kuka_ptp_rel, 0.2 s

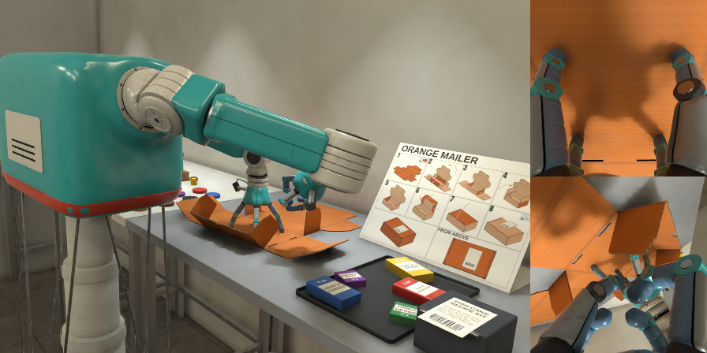R joints 39 67 -48 105 108 -59 -59, 419 -227 119, 0 67 -74, 0 74 67, 6, tips 0 0 123, 19 0 91, 0 19 91, -19 0 91. L joints 78 -3 -85 48 82 -74 -68, 454 -74 12, 0 0 -100, 71 71 0, 126, tips 0 73 123, 73 0 123, 0 -74 123, -73 0 123. Torso joints 522. Base. Camera -454 -991 448, 70 68 -21, 71 -71 4

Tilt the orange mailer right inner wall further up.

R: PTP_REL {A1 -0.96, A2 0.88, A3 0.12, A4 1.31, A5 -0.88, A6 1.83, A7 1.96}
L: GRIP(118.3)
L: SET_middle({middle_x 0.0, middle_y 1.7, middle_z 0.2})
